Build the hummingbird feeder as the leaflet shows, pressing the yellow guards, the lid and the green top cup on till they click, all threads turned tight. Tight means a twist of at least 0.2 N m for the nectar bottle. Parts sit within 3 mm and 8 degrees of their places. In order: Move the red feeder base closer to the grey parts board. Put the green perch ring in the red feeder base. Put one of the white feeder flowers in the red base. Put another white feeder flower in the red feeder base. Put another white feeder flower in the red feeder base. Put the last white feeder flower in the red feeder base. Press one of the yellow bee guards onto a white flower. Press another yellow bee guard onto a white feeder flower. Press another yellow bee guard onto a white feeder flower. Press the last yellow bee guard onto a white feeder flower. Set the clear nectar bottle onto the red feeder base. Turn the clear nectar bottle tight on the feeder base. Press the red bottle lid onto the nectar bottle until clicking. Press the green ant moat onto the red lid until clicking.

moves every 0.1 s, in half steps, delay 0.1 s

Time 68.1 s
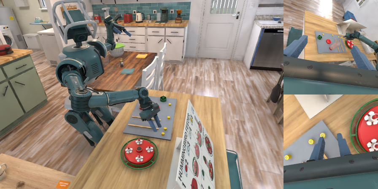C532 R515661426539587470441499419031e432597406 L466569583566539435445466424110e418608662

R554506597500464500500
R556504595500464500500
R556504595500464500500
R550504589501466498500
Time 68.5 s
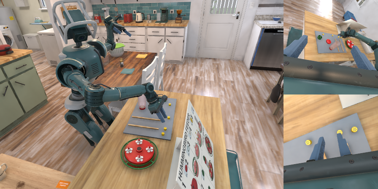C532 R527663446546587481464498407031e444597415 L466569583566539435445466424110e418609662

R545504577501470498500
R526502545500482500500
R508502516
R500500500
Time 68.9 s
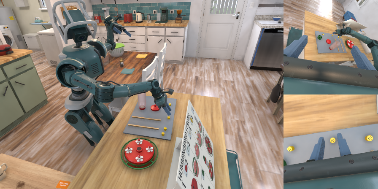C532 R535663459548587489481498402031e450598421 L466569583565539435445466424110e418609662

hold
hold
R500500500
R498512499
R498532496501500498500e500508500
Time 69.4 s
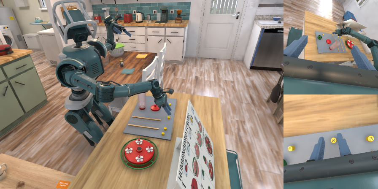C532 R535663459548587489481498402031e450599421 L466569583565539435445466424110e418609662

R496546495
R500544497
R500532500
R500516500
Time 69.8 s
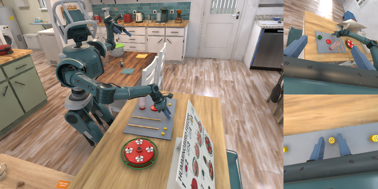C532 R535672459549587490481499402031e450602422 L466569583565539435445466424110e418609662

hold
hold
R500500500500500500468
hold
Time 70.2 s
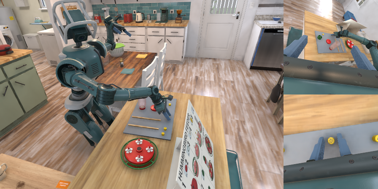C532 R535673459549587490481499402031e450602422 L466569583565539435445466424110e418609662

hold
hold
hold
hold
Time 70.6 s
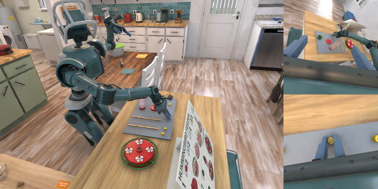C532 R535673459549587490481499402015e450602422 L466569583565539435445466424110e418609662

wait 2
R498474499
R496450492500502500500
R481448465500508500500
R463464436500512500500
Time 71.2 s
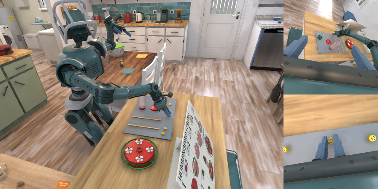C532 R533666456549587488479499402015e448599419 L466569584565539435445466424110e418609662

R453476416500516500500
R450486411500518500500e438484453
R450488411498518499500
R448488410500518500500
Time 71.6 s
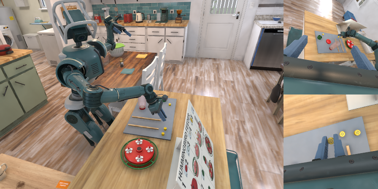C532 R522662437548586482467499406015e434596408 L466569583565539435445466424110e418609662

R448488410499518502500
R450488411499518502500
R450488411500518500500
R448490410500518500500
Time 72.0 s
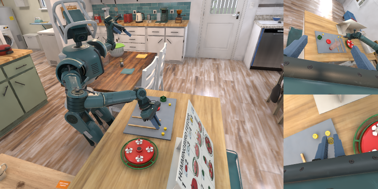C532 R511659418545586476455499411015e420596400 L466569583565539435445466424110e418609662

R448490410500518500500
R450488414500516500500
R453488419500516500500
R459490431497514500500
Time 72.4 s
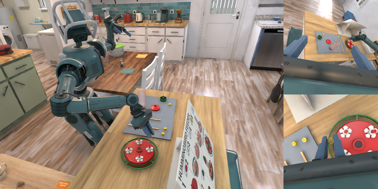C532 R500657400542586471444499417015e405597396 L466569583565539435445466424110e418609662

R474496458
R491500486500504500500
hold
R502500501500500500500
